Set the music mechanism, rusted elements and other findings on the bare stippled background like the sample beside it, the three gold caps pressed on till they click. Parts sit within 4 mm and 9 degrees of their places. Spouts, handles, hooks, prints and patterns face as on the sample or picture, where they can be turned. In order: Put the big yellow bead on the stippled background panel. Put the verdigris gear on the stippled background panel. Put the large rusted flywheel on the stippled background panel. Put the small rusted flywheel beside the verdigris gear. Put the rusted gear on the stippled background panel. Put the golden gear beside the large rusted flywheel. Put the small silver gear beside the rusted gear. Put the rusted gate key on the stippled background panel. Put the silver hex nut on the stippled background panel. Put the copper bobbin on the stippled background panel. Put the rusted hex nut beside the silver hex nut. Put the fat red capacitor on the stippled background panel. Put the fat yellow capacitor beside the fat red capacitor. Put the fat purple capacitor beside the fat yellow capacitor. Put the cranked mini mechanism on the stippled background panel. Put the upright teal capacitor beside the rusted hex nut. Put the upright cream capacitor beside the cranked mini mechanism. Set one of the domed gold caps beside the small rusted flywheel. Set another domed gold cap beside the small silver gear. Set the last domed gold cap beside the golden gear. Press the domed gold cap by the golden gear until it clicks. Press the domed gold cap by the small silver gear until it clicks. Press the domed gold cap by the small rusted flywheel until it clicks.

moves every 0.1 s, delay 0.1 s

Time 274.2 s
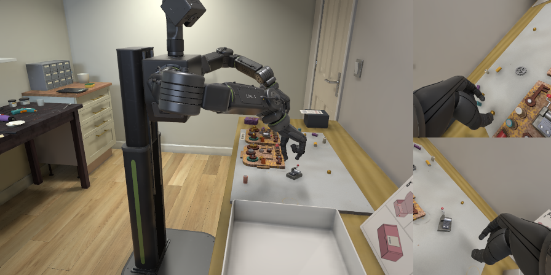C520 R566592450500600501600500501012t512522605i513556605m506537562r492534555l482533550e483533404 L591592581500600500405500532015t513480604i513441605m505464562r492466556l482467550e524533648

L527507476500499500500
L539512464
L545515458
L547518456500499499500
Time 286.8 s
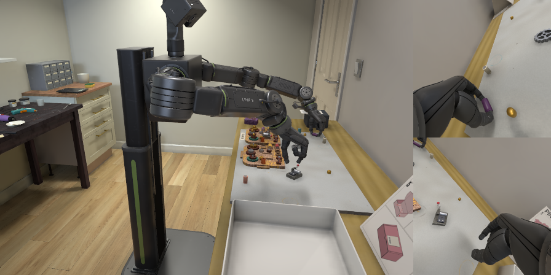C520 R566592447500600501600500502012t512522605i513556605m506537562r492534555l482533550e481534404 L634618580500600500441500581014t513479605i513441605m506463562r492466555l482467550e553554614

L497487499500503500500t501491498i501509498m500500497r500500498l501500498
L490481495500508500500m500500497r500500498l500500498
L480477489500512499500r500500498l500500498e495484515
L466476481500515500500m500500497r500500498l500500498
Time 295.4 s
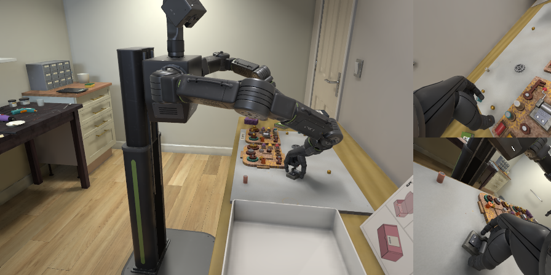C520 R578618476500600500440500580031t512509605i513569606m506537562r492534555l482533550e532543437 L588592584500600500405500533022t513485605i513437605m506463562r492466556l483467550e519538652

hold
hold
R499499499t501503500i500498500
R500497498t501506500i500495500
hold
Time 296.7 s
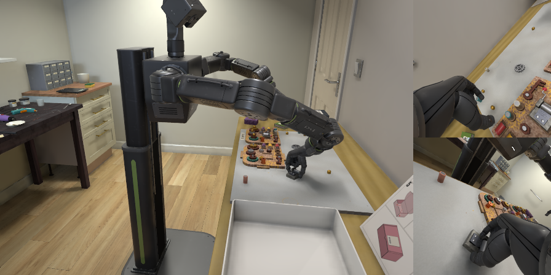C520 R578618475500600500440500580019t513517605i513561605m506537560r492534554l482533549e531543437 L588592584500600500405500533022t513485605i513437605m506463562r492466556l483467550e519538652

R498490500500504500500t502516496i502484496m500500497l501500498
R498488500500511500500r500500498e495490493
R498488502500517500500m500500497r500500498l501500498e491492487
R497489503500522500500e487495482
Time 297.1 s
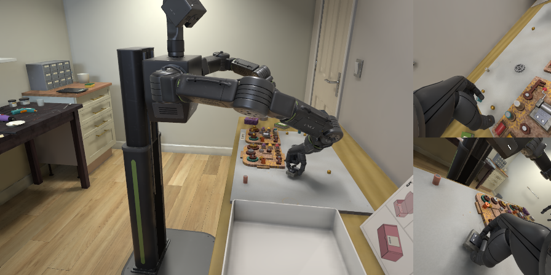C520 R578615476500600500448500586019t513518604i513561605m506537557r492534551l483533547e530540435 L588592584500600499405500533022t513485605i513437605m506463562r492466556l483467550e519538652

R496489505500523500500m500500497r500500498l500500498e486501480
R495490507501523500500e484501480
R495490509501523500500m500500498r500500498l500500498e484497482
R493491510501524500500
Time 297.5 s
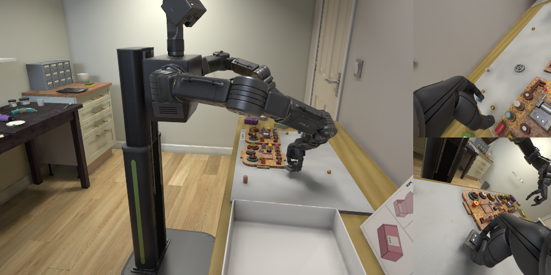C520 R577611478499600500473500596019t513518604i513561605m506537554r492533549l482533545e524539428 L588592584500600500405500533022t513485605i513437605m506463562r492466556l483467550e519537652

R493491511500524500500
R492492513500524500500m500501499r499501499l500501499
R492493514500523500500
R492494516501523500500e491493492
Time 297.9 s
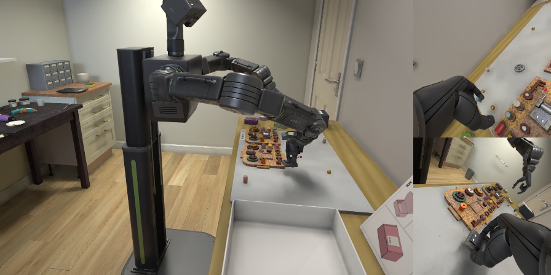C520 R575609482499600499501501600019t513518604i513561605m506538553r491534548l482534543e520536423 L588592584500600500405500533022t513485605i513437605m506463562r492466556l483467550e519537651

R491494516501524500500e491490493
R490495517501524500500r500501499l500501500
R490495517500524500500e497482500
R490496518500523500500e500482503
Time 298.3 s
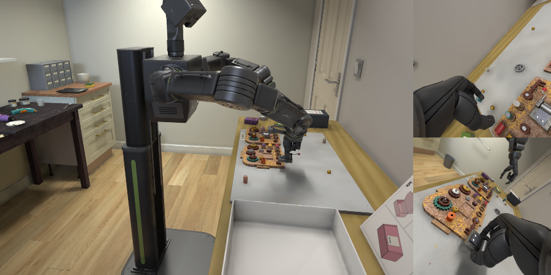C520 R573608487499600500526500597019t513518604i513561605m506538553r491535547l482535543e517533422 L588592584500600500405500533022t513485605i513437605m506463562r492466556l483467550e519538651

R490496518500524500500e503478508
R490497519500524500500e506476512
R489497519500524500500e507480513
R489498520501523500500e504498504
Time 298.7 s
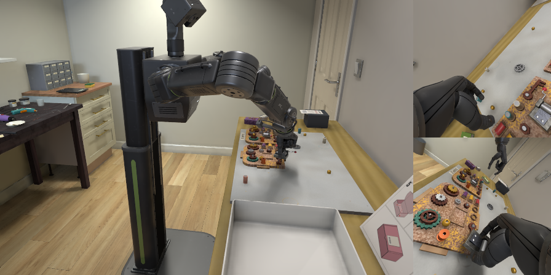C520 R569607494499600499555501584019t513518604i513561605m506538553r491535547l482535543e519523425 L588592584500600500405500533022t513485605i513437605m506463562r492466556l483467550e519537651

R489499519501523500500e501520495
R490500518501524500500
R492500517500525499500
R493500516500525499500
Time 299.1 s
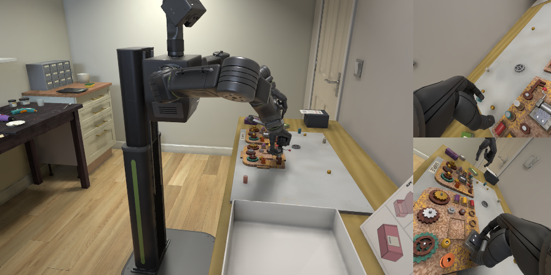C520 R566607501499600500575501566019t513518604i513561605m506538553r491535547l482535543e519530424 L588592584500600500405500533022t513485605i513437605m506463562r492466556l483467550e519538651

R492500516500524499500
R492501516501524499500
R492502515501524499500
R493503513501524500500e517514520
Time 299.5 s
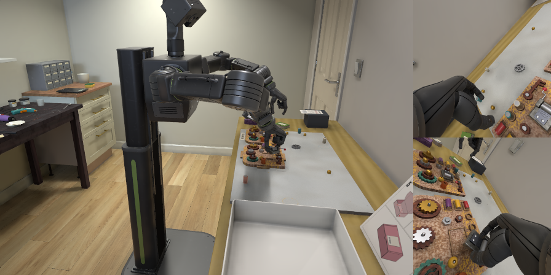C520 R564607506500600500591500542019t513518604i513561605m506538553r491535547l482535543e524537427 L588592584500600500405500533022t513485605i513437605m506463562r492466556l483467550e519538651

R493504511500524500500e519506524
R494504510500524500500e519504525
R494505509500524500500e519500527
R495505507500523500500e519493531
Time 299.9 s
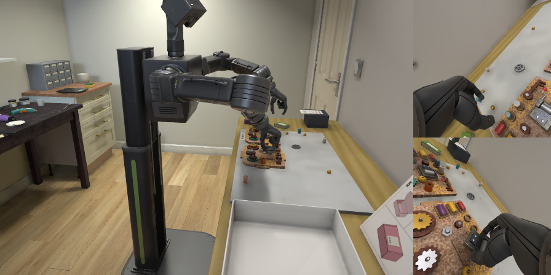C520 R562609510500600501599500515019t513518604i513561605m506538553r491535547l482535543e530539435 L588592584500600500405500533022t513485605i513437605m506463562r492466556l483467550e519538651

R496506505500523500500e519485534
R497507503500520500500e516484532
R498508502500517500500e513487528
R499506500500511500500e508492519
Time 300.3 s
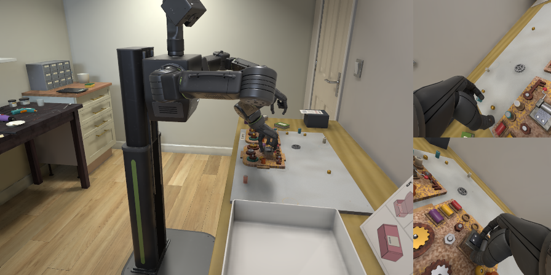C520 R561612512500600501600500490019t513518604i513561605m506538553r491535547l482535543e536535445 L588592585500600500405500533022t513485605i513437605m506463562r492466556l483467550e519537651

Re503497508
hold
hold
hold
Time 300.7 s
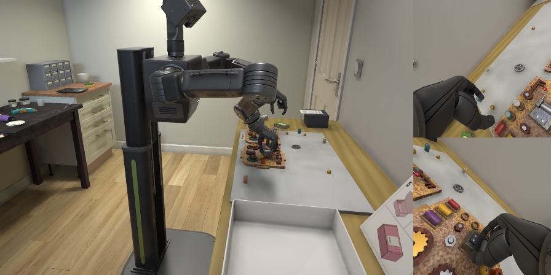C520 R561612512500600501599500485019t513518604i513561605m506538553r491535547l482535543e536534447 L588592584500600499405500533022t513485605i513437605m506463562r492466556l483467550e519538651

R498500499e501496503
R498502498e501495503
R499503497e501492504
R499504498e501494505
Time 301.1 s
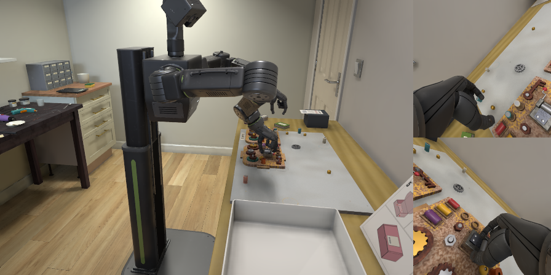C520 R561613512500600501599500485019t513518604i513561605m506538553r491535547l482535543e537532448 L588592585500600499405500533022t513485605i513437605m506463562r492466556l483467550e519538651

R499503499e501496504
R499503499e501499503
R499503499
R499503499
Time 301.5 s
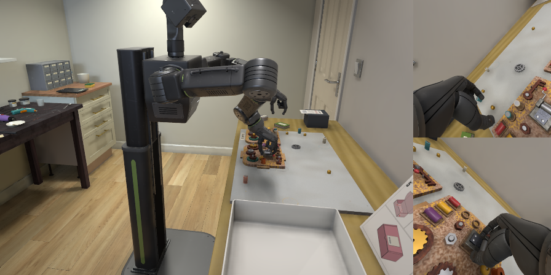C520 R561614511500600501599500485019t513518604i513561605m506538553r491535547l482535543e537531449 L588592585500600499405500533022t513485605i513437605m506463562r492466556l483467550e519538651

hold
hold
R499501499t501514497i501486497r500501500 L505501501t500498500
R499502499t500506499i500493499 L513503504500501500500t500499500
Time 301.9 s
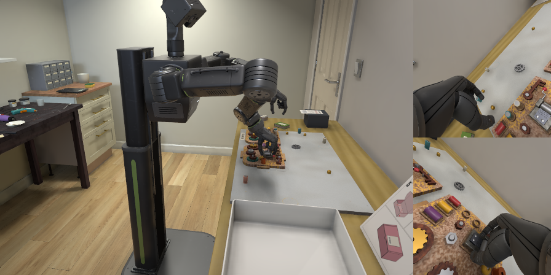C520 R561615511500600501599500485019t513518604i513561605m506538553r491535547l482535543e537532449 L588592585500600499405500533022t513485605i513437605m506463562r492466556l483467550e519538651

Rt500499500i501500500r500499500 L525506508500502500500t500494499i500505500m500500499r500500499l500500499
R499500499t500499500i500501500r500499500 L535510512501503500500t500498500i500501501m499500500r499500500
R499493499t500499500i500502500 L544515514501503500500e523495486
R499483498t500499500i500503500e497480501 L550519516500503500500t500494499i500505499m500500499r500500499e528498482
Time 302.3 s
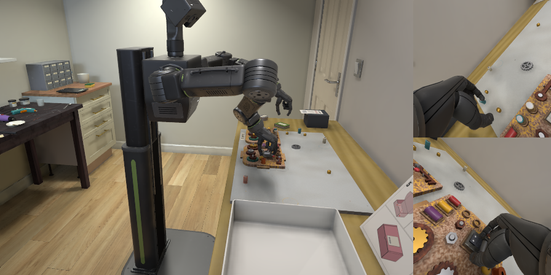C520 R561615511500600501599500485022t513515605i513562605m506538553r492535547l482535543e537532449 L599595588499600500406500535018t513482604i513438606m505463562r491466555l482467550e524537648

R500468494500499500500t500497500i500504500e491463497 L549524516500503499500t500499500i500503499m500500501r501500500e530501481
R500458486500497500500t500496500m500499502r500500501l500500501e483456487 L544527515500504499500t500495499i500507499m500500499r500500499
R501456470500496500500t500497500m500499506l500499503e472463467 L532527512t500502501i500499501m500500501r500500501l500500501
R502460454500495500500i500501500m500498506r500499505e461477448 L522524508500503499500
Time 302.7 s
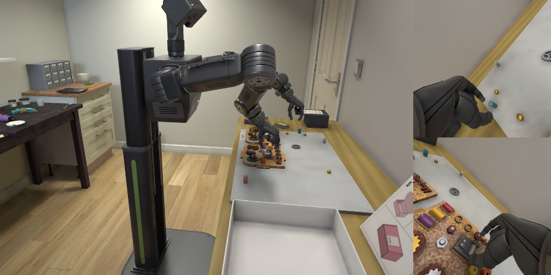C520 R562603507500600501599500488027t513512605i513566605m506537555r492535548l482535544e532519445 L614604593499600499408499539012t513478604i513443605m505464561r492466555l482467550e533538642

R503470440500496500500m500500506r500499504l501498504e452487438 L511516503i500498500
R504478435500496500500m500500504l500500503e447501437 Lt500501500
R504485433500496500500r500500502e441517435
R504489432500496500500l500500501e438531440
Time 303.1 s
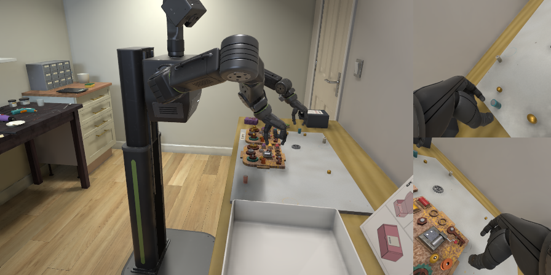C520 R563594489500600501600500492027t513512605i513567605m506536561r492534552l482534548e519516429 L618609594500600499409500541015t513480605i513441605m505464562r492466556l482467550e536540640

R505493431499496500500r500500502e438536449
R505496430499497500500e439533459
R505498432499496500500m500500501r500500502l500500501 L499499500
R504499436499496500500
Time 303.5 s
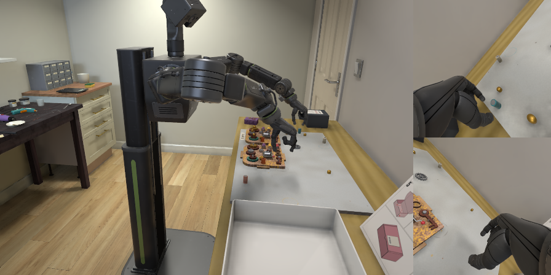C520 R565592463500600501600500497027t513512605i513567605m506536562r492534554l482533549e493529408 L618609594500600499409500541015t513480605i513441605m505464562r492466556l482467550e536540640

R504500446499496499500
R503500458499497499500l501499501
R502500475e486510496
R500499489500499500500
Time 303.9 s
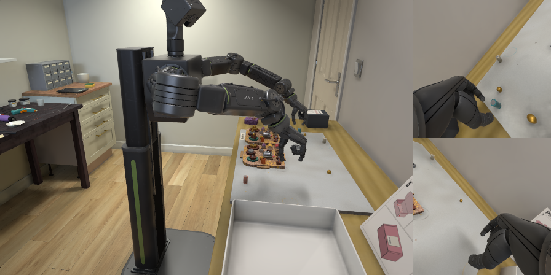C520 R566592447500600500600500502027t513512605i513567605m506536563r492534555l482533550e481533404 L617609594500600499409500541015t513480605i513441605m505464562r492466556l482467550e536540640

hold
R499499500
hold
hold
L500501496
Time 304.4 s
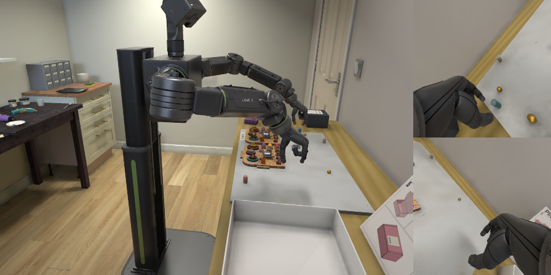C520 R566592447500600501600500502027t513512605i513567605m506536563r492534555l482532550e481534404 L618609594500600499409500541015t513480605i513441605m505464562r492466556l482467550e535540640

L501502493
L502505491
L502508491
L501511494
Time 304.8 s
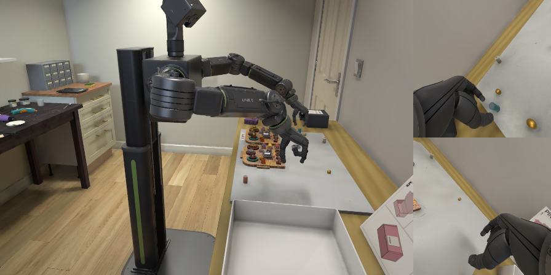C520 R566592447500600501600500502027t513512605i513567605m506536563r492534555l482532550e481534404 L618610592500600499409500541015t513480605i513441605m505464562r492466556l482467550e537541638

L500512497
L499512500
L499511500
L499509501
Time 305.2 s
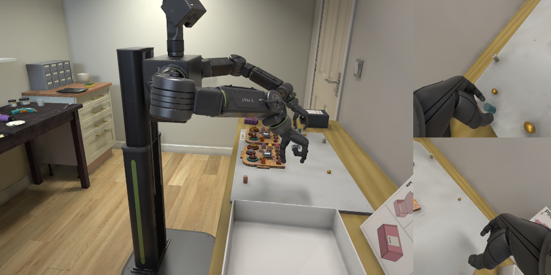C520 R566592447500600501600500502027t513512605i513567605m506536563r492534555l482532550e481534404 L619614591500600499409500541015t513480605i513441605m505464562r492466556l482467550e538542637

L499506500
hold
hold
hold
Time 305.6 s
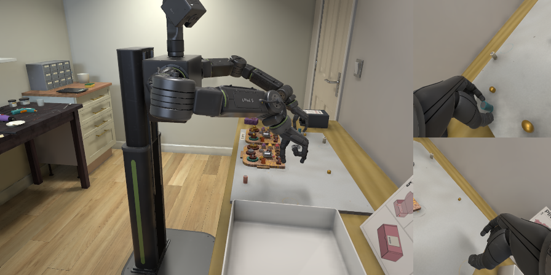C520 R566592447500600501600500502027t513512605i513567605m506536563r492534555l482532550e481534404 L619616591500600499409500541015t513480605i513441605m505464562r492466556l482467550e539543637

hold
Lt500494500i500504500
hold
Li500504500
Lt500495500i500504500
Lt500495500i500504500
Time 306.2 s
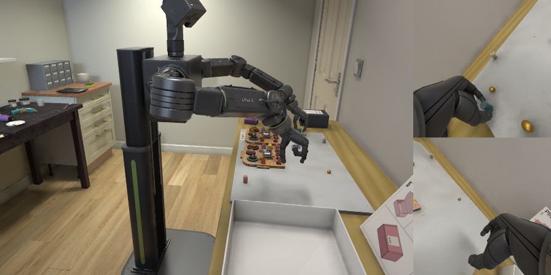C520 R566592447500600501600500502027t513512605i513567605m506536563r492534555l482532550e481534404 L619616591500600499409500541008t513475605i513445605m505464562r492466556l482467550e539543637

Lt500495500i500504500
Lt500498500i500501500
Lt500495498i500505498m500500499r500500499l500500499
Lt501491497i502509497m500500497r500500497l500500498
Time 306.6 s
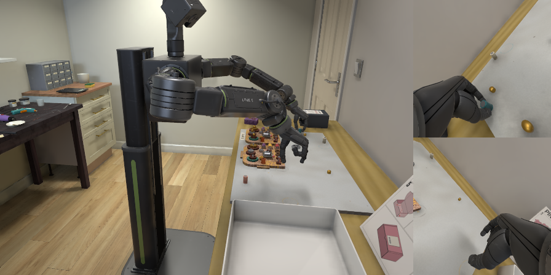C520 R566592447500600501600500502027t513512605i513567605m506536563r492534555l482532550e481534404 L619616591500600499409500541004t513472605i513447606m505464562r492466556l482467550e539543637

Lt501490496i502510497
L499497500t501489496m500500497l501500498
L499491500i501510497m500500497r500500498l501500498
L496485496r500500498
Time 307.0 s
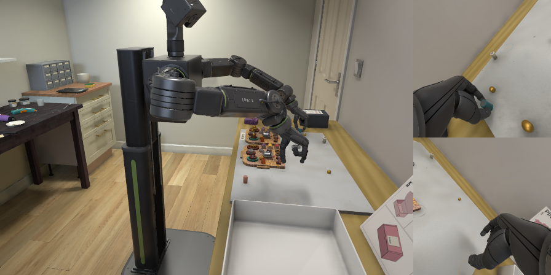C520 R566592447500600501600500502027t513512605i513567605m506536563r492534555l482532550e481534404 L619616591500600499409500541002t513470604i514448605m505463559r492466553l482467548e539543637

L491480488t501491497m500500497r500500498l500500498
L484478477
L478479466m500500497r500500498l500500498
L472482456t501490497i502511496r500500498e503491497
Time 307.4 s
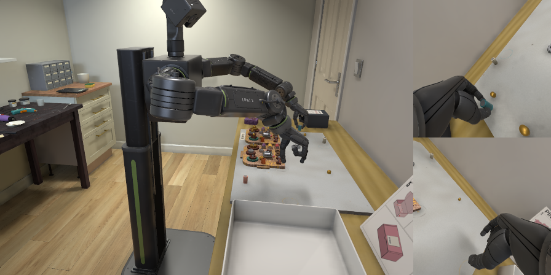C520 R566592447500600501600500502027t513512605i513567605m506536563r492534555l482532550e481534404 L615610586500600499409500541002t513470604i513448605m505463556r492466551l482467546e537540638

L467485450m500500498r500500498l500499498e506491494
L464488446m500499498r500499498e510494490
L463491445500500500500e514497485
L463494444e517499481
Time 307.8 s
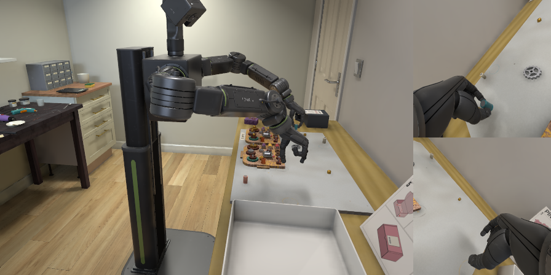C520 R566592447500600501600500502027t513512605i513567605m506536563r492534555l482532550e481534404 L604605569500600500409500540002t513471604i514449605m505463553r492466548l482466544e540538636

L463496444e520500477
L463498444t501489497i501510497r499499499l500499499e522501473
L463500444e524501469
L464503445
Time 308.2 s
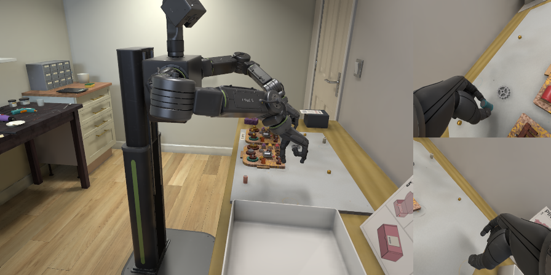C520 R566592447500600501600500502027t513512605i513567605m506536563r492534555l482532550e481534404 L592604550500600500408500540003t513471604i513449605m505462552r492465547l482465543e547538627

L465505446
L467507451
L471509457
L477511467e514510467
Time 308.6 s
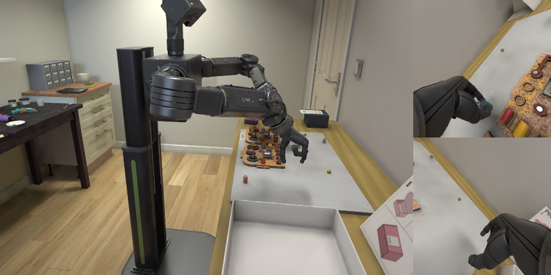C520 R566592446500600501600500502027t513512605i513567605m506536563r492534555l482532550e481534404 L580606532500600500408500540002t513470604i513448605m505462552r491465547l482465543e554541614

L484514478e510508474
L491512488e505508485
L495508495e502506493
Re503499501
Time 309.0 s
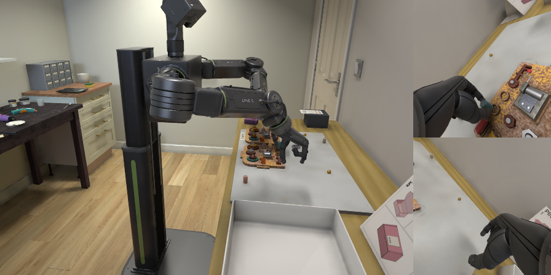C520 R566592446500600501600500502027t513512605i513567605m506536563r492534555l482532550e481534404 L575610525500600500408500540002t513470604i513448605m505462552r491465547l482465543e557544607

L499501501
hold
hold
L499500502
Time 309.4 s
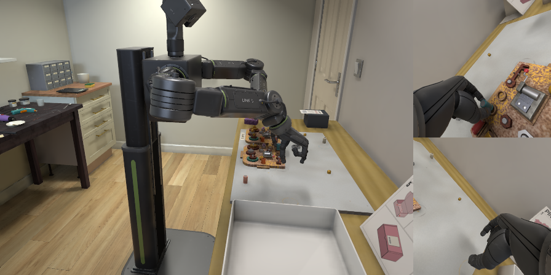C520 R566592446500600501600500502027t513512605i513567605m506536563r492534555l482532550e481534404 L575611524500600500409500540002t513470604i513448605m505462552r491465547l482465543e557544607

L498501502
L498503502
L499503502
L499503501
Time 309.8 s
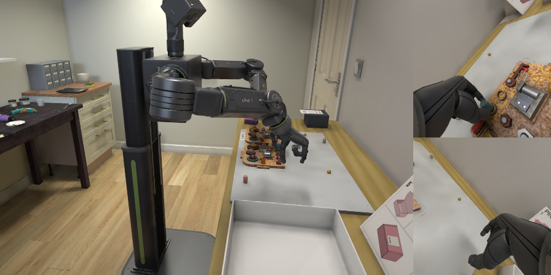C520 R566592446500600501600500502027t513512605i513567605m506536563r492534555l482532550e481534404 L575611525500600500409500540002t513470604i513448605m505462552r491465547l482465543e557545607

L499503501
L499503501
L499504501
L499504501
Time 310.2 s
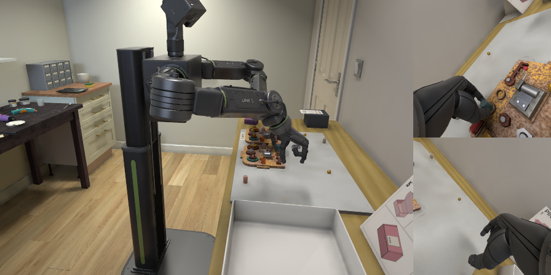C520 R566592446500600501600500502027t513512605i513567605m506536563r492534555l482532550e481534404 L575613525500600500409500540002t513470604i513448605m505462552r491465547l482465543e557546607

L499503501
hold
hold
L499500501
hold
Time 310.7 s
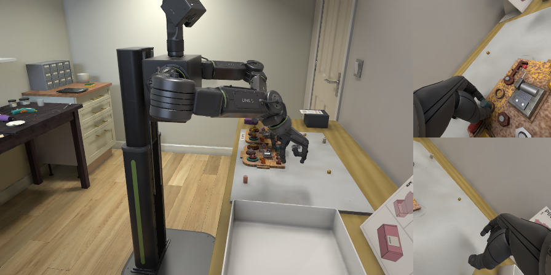C520 R566592446500600501600500502027t513512605i513567605m506536563r492534555l482532550e481534404 L575613525500600500409500540002t513470604i513448605m505462552r491465547l482465543e557546607

hold
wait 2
L499499502
hold
hold
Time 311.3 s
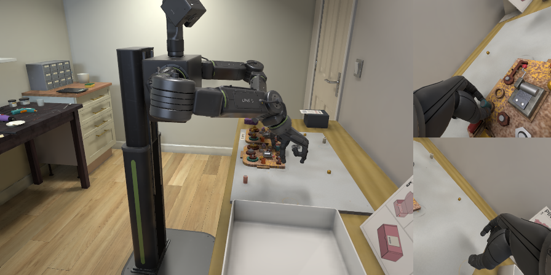C520 R566592446500600501600500502027t513512605i513567605m506536563r492534555l482532550e481534404 L575614525500600500409500540002t513470604i513448605m505462552r491465547l482465543e557546608

hold
L500500501t501492497i501509497r500499500
Lt500497499i500503499
Lt500501500i500499500r500501500
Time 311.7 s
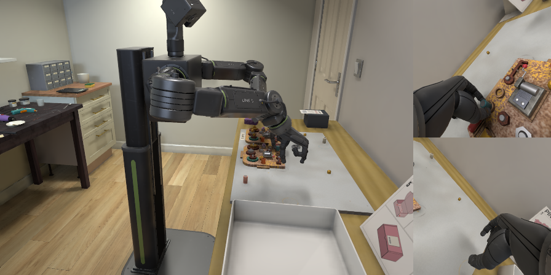C520 R566592446500600501600500502027t513512605i513567605m506536563r492534555l482532550e481534404 L575614525500600500409500540003t513471604i513448605m505462552r491464547l482465543e557546608

L499499501t500501500r500501500
L499492501t500502500i500498500e501491498
L501483502t500502500i500498500e500487502
L512475508t500507500i500494500m500500501r500500501l500500501e498481508
